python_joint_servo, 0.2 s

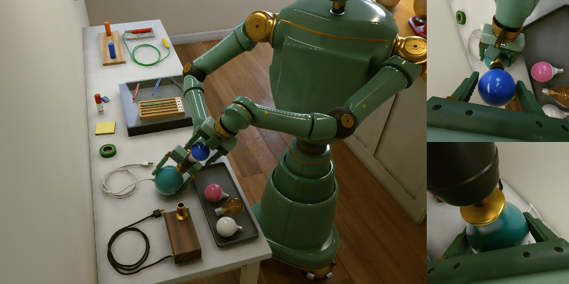R joints 28 50 -56 100 -6 -62 66, 556 -343 853, 88 -21 -42, 10 -79 61, 95. L joints 69 -19 -60 56 74 -80 95, 515 -241 991, 20 -56 -81, -11 80 -58, 72. Torso joints 351. Camera 1249 207 1750, -68 -37 -64, -48 88 0
right.servo_j([0.497, 0.880, -0.971, 1.748, -0.101, -1.090, 1.158])
right.gripper.move(0.095)
left.servo_j([1.207, -0.324, -1.056, 0.984, 1.289, -1.389, 1.653])
left.gripper.move(0.072)
torso.move(0.351)

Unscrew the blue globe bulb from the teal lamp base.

right.servo_j([0.495, 0.882, -0.969, 1.754, -0.099, -1.093, 1.159])
right.gripper.move(0.070)
left.servo_j([1.229, -0.313, -1.091, 0.982, 1.322, -1.369, 1.162])
